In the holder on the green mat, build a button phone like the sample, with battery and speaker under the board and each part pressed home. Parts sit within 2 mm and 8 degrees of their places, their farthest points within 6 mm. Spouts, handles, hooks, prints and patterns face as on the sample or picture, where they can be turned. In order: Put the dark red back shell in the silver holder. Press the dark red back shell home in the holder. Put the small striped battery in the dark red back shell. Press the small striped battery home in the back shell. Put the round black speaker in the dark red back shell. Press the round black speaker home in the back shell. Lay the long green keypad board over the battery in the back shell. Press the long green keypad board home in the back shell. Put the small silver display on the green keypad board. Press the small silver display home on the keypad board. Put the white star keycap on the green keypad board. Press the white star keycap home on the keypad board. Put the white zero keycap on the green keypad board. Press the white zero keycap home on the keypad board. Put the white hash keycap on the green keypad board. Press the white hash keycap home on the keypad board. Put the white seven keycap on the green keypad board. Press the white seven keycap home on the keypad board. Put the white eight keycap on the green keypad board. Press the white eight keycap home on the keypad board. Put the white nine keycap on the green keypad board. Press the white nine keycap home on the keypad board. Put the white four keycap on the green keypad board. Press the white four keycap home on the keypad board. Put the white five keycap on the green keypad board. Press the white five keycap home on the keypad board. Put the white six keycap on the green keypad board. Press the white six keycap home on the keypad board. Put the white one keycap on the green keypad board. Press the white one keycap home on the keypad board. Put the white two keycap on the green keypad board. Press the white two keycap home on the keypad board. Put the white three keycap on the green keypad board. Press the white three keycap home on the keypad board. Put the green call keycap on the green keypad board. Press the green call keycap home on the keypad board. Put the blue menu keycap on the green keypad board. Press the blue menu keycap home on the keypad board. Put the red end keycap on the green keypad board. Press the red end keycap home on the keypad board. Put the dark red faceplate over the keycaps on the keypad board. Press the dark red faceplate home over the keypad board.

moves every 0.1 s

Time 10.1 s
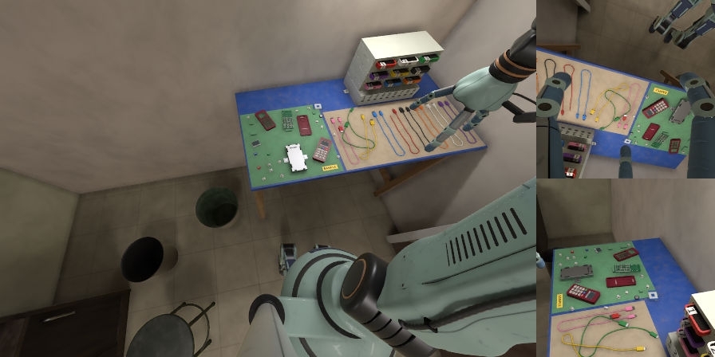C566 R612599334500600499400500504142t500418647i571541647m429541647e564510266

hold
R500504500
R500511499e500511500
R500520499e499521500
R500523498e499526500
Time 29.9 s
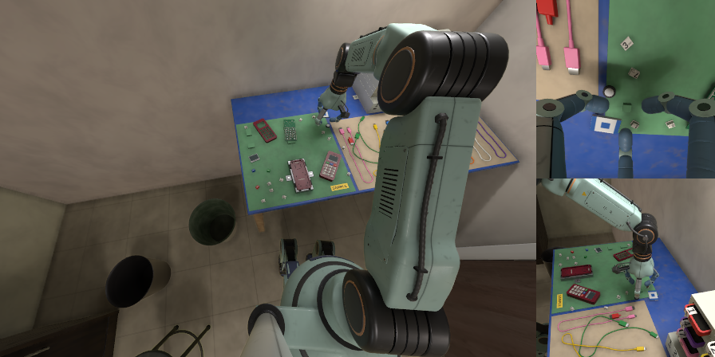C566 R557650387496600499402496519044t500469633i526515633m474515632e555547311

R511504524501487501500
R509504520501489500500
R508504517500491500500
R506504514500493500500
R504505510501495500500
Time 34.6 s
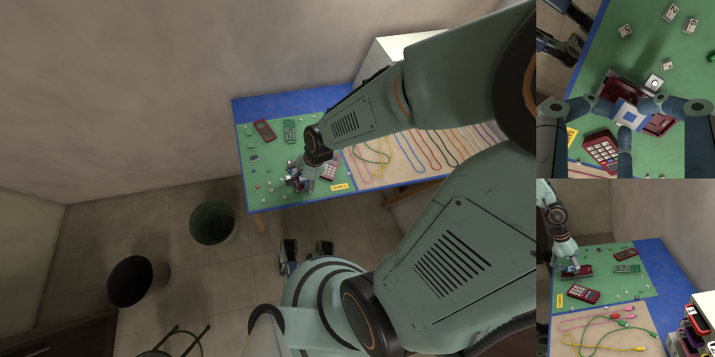C566 R529650317499600504479496598033t500477631i522511632m477512632e545512272

R498503495499503500500
hold
hold
hold
R500503500496500499500
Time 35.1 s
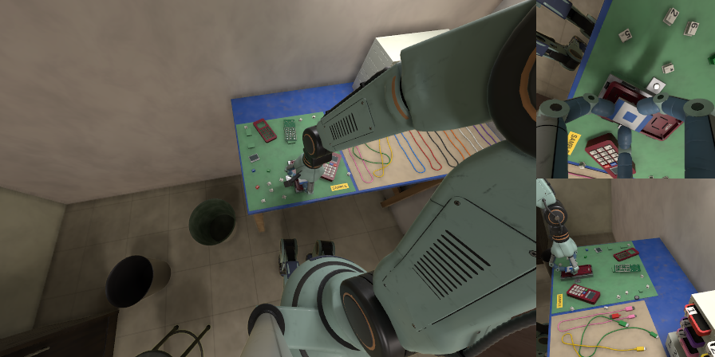C566 R529650316499600503481497598033t500477631i522511632m477512632e545513272

R501505499493500499500
R501505499495500499500
R500503500
hold
R500501500
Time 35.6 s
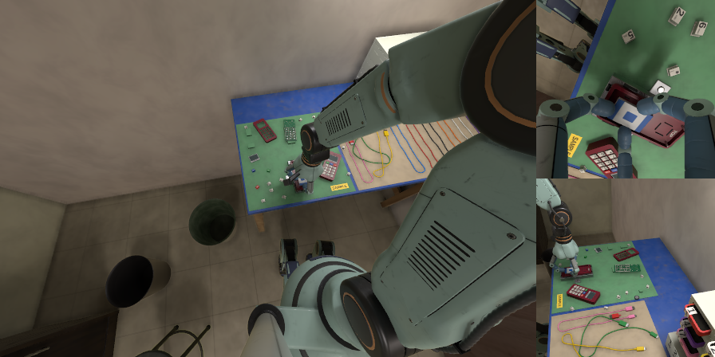C566 R529652316501600497481503598033t500477631i522511632m477512632e544514275

Rm508497496
hold
Rt500501499i495499497m506498497
Rt500499500i498500499m502500499
Rt500498500i501501500m499501500
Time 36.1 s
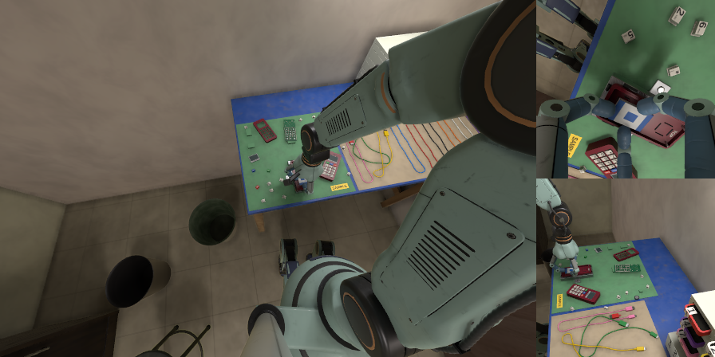C566 R529652316501600497481503598032t500477631i522511632m477511632e544514275

Rt500496500i503502500m497502500
hold
hold
Rm499501501
R500500500i501501501m499501501
R500499500
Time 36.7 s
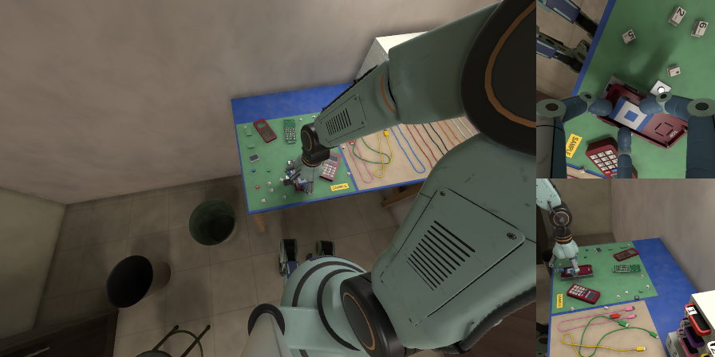C566 R529652316501600497481503598038t500474631i524513632m475513632e544514275

R499499502502500501500t500500501
R497499504505500501500m500500501
R497500504t500499501m501500500
R498500503m501501500
R498500502t500499501i500501500
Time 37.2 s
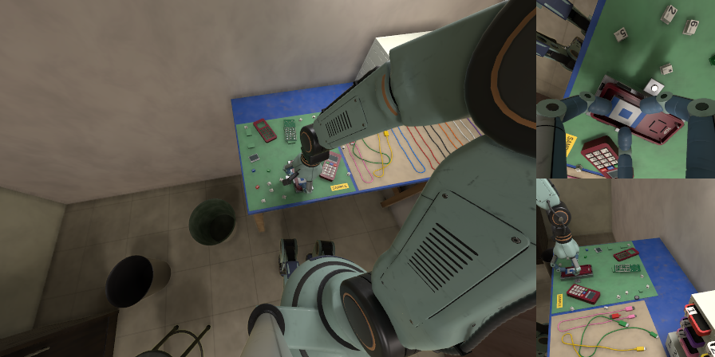C566 R528652317500600501481499598039t500473632i524513632m475513632e544514275

R497500500t500499501
hold
hold
R503500499
R504499498
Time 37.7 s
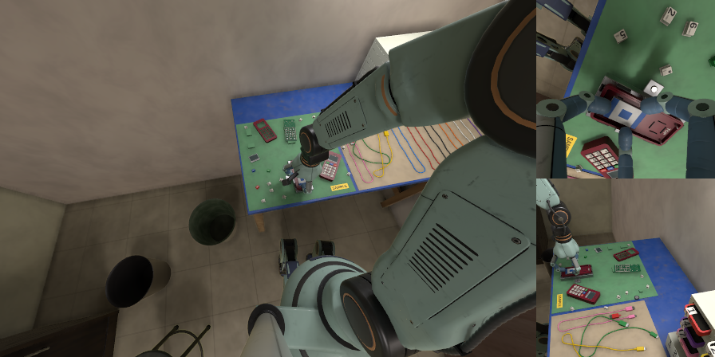C566 R528651317500600501481499598040t500472633i524514632m475514632e544514274

R503497498
R499495500
R493496505499500500500
R489499508498500500500
R492503506
